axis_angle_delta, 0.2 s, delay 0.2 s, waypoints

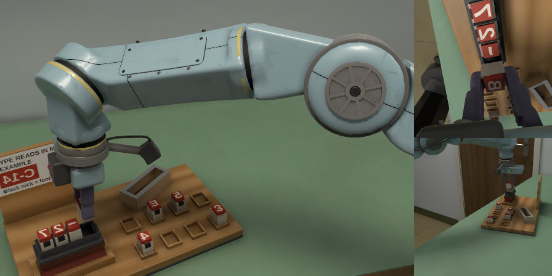R 771 -105 928, 6 6 -100, 62 -79 -1, 24. Base. Camera 519 396 1397, 13 -83 -55, -99 -15 0

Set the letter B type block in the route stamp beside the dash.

position: 0.1 0.0 -2.0; gripper: 1.8
base: 0.0 0.0 0.0
